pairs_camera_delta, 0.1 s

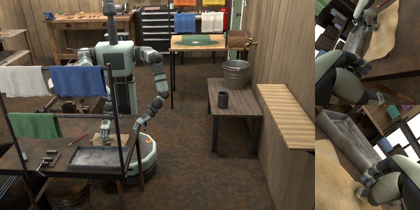R -312 209 1687, 0 99 16, -12 16 -98, 12, tips 13 27 104, 18 52 105, 3 52 105, -11 52 102. L -108 161 1710, -10 91 40, 85 -13 51, 50, tips 13 -8 105, 18 -71 106, 3 -70 105, -11 -72 102. Base. Camera 1724, -4 -88 -47

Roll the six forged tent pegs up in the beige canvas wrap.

R: position x=+0 y=-1 z=+0 rotation rx=+0.4 ry=-0.1 rz=+0.1 grip=+5 thumb thumb_x=+0 thumb_y=-3 thumb_z=+0 index index_x=+0 index_y=+3 index_z=+0 middle middle_x=+0 middle_y=+3 middle_z=+0 ring ring_x=+0 ring_y=+3 ring_z=+0 | L: grip=+1 thumb thumb_x=+0 thumb_y=+0 thumb_z=+0 index index_x=+0 index_y=+0 index_z=+0 middle middle_x=+0 middle_y=+0 middle_z=+0 ring ring_x=+0 ring_y=+0 ring_z=+0 | base forward=+0 left=+0 turn_left=+0.0
